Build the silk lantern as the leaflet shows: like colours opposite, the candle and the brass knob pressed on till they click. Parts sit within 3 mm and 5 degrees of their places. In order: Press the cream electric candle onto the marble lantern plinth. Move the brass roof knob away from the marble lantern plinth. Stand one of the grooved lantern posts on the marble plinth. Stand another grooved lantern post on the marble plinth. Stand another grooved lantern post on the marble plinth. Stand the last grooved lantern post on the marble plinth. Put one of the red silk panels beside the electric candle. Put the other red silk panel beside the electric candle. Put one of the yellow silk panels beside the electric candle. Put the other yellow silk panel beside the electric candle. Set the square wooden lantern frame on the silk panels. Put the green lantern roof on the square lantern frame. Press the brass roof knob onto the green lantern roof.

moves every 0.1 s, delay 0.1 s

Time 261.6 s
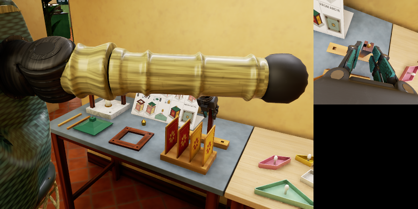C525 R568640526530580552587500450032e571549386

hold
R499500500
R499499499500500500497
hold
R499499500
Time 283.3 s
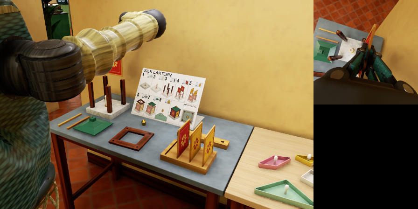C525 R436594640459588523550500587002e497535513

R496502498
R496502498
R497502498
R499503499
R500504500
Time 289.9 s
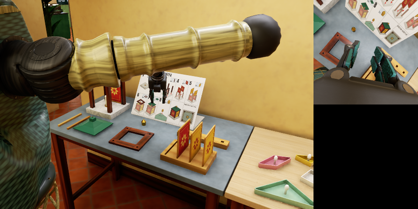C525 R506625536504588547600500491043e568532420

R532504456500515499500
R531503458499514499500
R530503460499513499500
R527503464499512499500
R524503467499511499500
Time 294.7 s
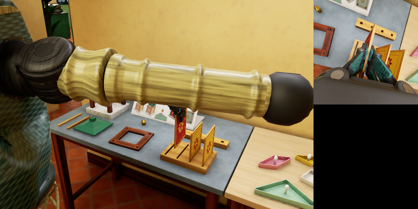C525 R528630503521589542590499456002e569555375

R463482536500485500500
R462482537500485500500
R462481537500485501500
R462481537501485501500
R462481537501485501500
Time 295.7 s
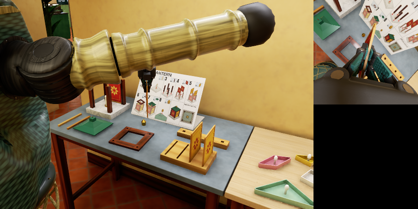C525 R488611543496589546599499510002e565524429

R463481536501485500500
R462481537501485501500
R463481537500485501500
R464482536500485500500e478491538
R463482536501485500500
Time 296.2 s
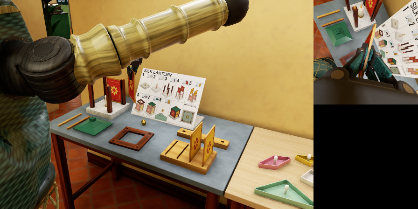C525 R468601563483589543593500537002e553513452

R463483536501485501500
R462483537501485501500
R462486537501485500500
R462490538500485500500
R463495537500485500500
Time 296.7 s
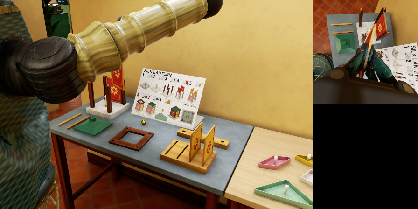C525 R448592583471589536578500562002e539511473

R465498535501486501500
R468499532501488501500
R471500528501489500500
R475501524501489500500
R479501520501490500500
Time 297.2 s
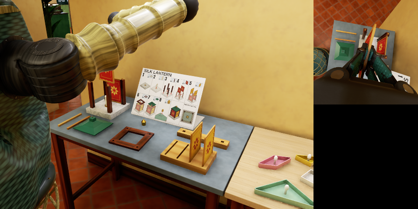C525 R429591602463589527560500580002e523517492

R484501515501493500500
R489503511500496500500
R493504507500498500500
R494506505
hold
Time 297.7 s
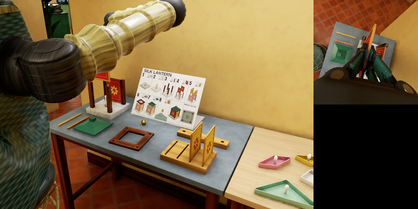C525 R421592610460589523549500587002e514522501

R499501501
hold
hold
hold
hold
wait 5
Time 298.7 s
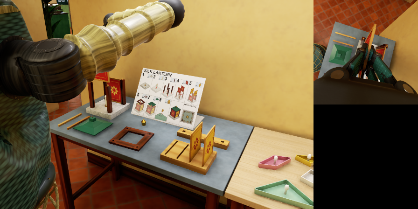C525 R420593610460589523550500587002e513523501

R498500499
R497501498
R496502498
R495502498
R495502498
R496502498
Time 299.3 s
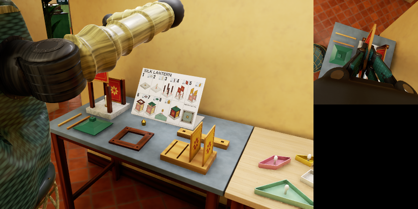C525 R419594610460589523550500587002e513523502

R496501498
R496501498
R497502499
R498504500
R499505500
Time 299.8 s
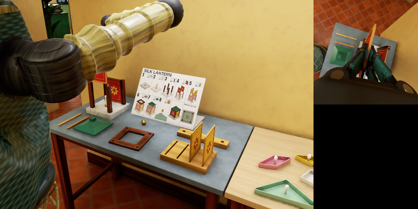C525 R417595609460589523550500587002e512523502

R500505500
R500504499
R499504499
R499505500
R499505500
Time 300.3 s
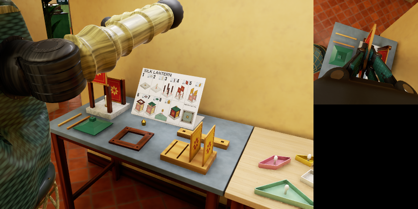C525 R417598609460589523550500587002e512524502

R500505500
R500504499
R500502499
hold
R499500500
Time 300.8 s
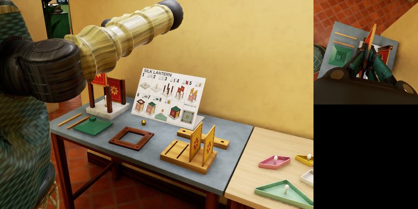C525 R417600609460589523550500587002e512525502

hold
R500501500
R500508500
R500517500
R499529500
R499538500
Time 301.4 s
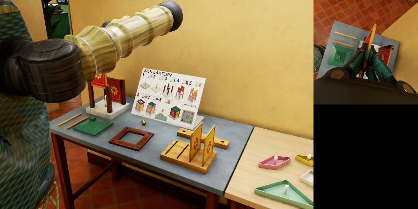C525 R417604609460589523550500587002e512527503

R500544500
R500543501
R500544500
R500543499
R500535499
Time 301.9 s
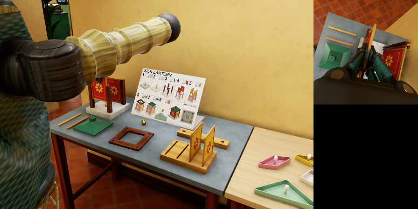C525 R417627609460589523549500587002e510539506

R500526500
R500517500
R499512500
R499506500
R499504499500500500500
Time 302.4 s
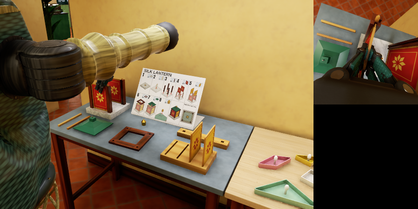C525 R417640609460588523550500587002e509546507

hold
hold
R499502500
R499501500500500500534
hold
R499500500
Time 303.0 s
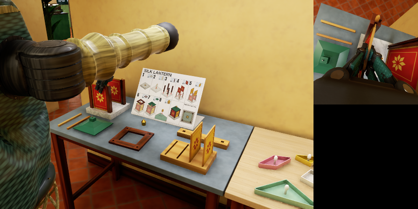C525 R417640609459588524550500587006e509546507

hold
R500497499
R500490499
R500481500
R500472500
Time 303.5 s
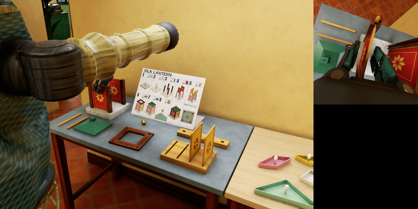C525 R417639609459588523550500587040e510546507

R501466498
R505465495500501500500
R510468491499503500500
R518478483499507500500
R526489476500510500500
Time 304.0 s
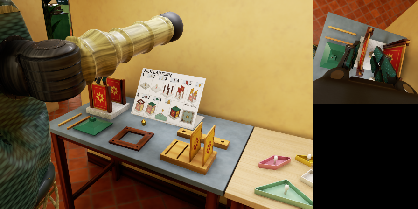C525 R419622607460588524552500586040e514535503

R533496469500511500500
R539500465500512500500
R540502464499513500500
R540503463499515500500
R540503463499515500500
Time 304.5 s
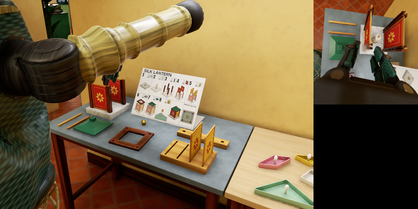C525 R438620590466588533569500572040e531525487

R540503463499514500500
R540503464499514499500
R540504464499514499503e528500461
R540504464500514500500
R540503464500514500500
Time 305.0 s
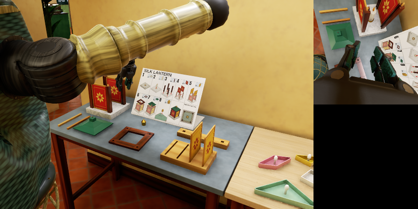C525 R460621570477588541586500550041e547520466

R540503463499514499500
R540503464499514499500
R540504463499514499500
R541504463499514500500
R541504464499514500500e519520448
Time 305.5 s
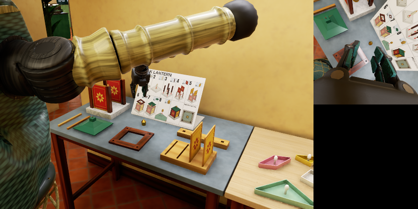C525 R482623549488588545597500526043e561525440

R541504464500514499500
R541503463500514499500
R540503463499514499500
R541503463499515499500
R541503464499514499500
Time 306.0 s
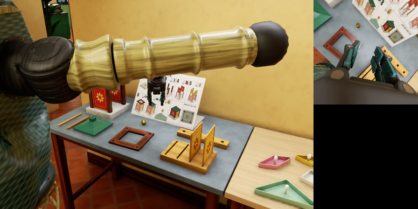C525 R504625529500588547600500499043e570536409

R542504463499514499500
R541504463499514499500
R540504464500514499500
R537503466500514499500
R535502469499513499500
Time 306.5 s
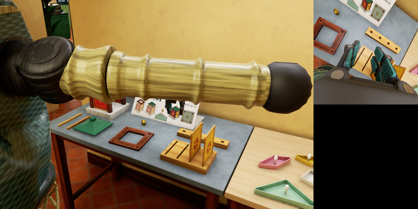C525 R526627509513588545596500473043e570554376

R531502473499511500500e489520464
R526503477499510500500
R522504480499509499500
R517505485500507499500
R513506488500505499500
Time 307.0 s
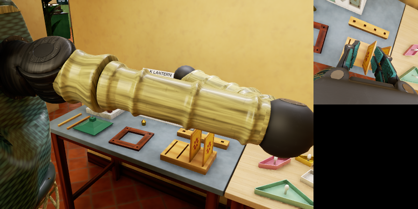C525 R540628495520589542590500456043e564566356

R508507492
R505508495
R502506498
hold
hold
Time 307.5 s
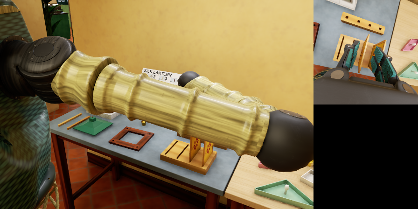C525 R546632490524588540587499451043e562568351

hold
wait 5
R499508500
R499518500500500500484
R500526501
R500528500500500500481
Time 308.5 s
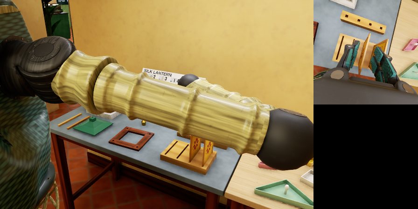C525 R546636490524588540587499451038e562568352

R499523499
R499515499500500500495
R499508500
R499504500
hold
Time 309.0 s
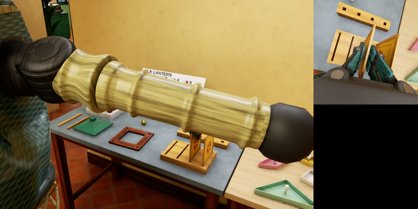C525 R546647490524588540587499450015e563566355

hold
R500499500500500500497
hold
hold
R499500500500500500488
